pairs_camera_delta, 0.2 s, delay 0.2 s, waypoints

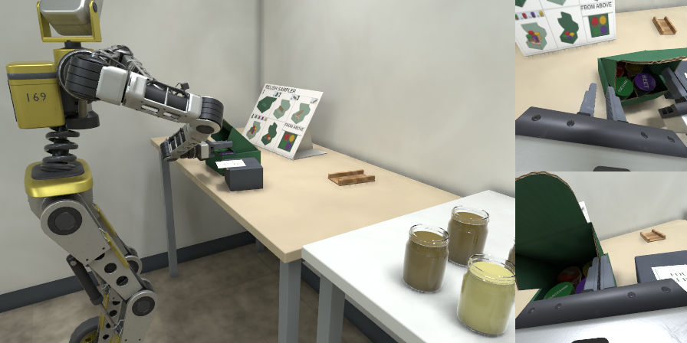R -104 -98 1335, 89 -14 43, 45 32 -83, 2. L -217 -184 1455, 77 50 39, 14 47 -87, 18. Base. Camera 1250, 0 -95 -32

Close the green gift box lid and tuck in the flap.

R: position x=+0 y=+1 z=+0 rotation rx=-0.4 ry=-0.1 rz=+0.4 grip=-2 | L: position x=-2 y=-23 z=+9 rotation rx=+2.8 ry=+7.9 rz=+14.1 grip=+14 | base forward=+0 left=+0 turn_left=+0.0
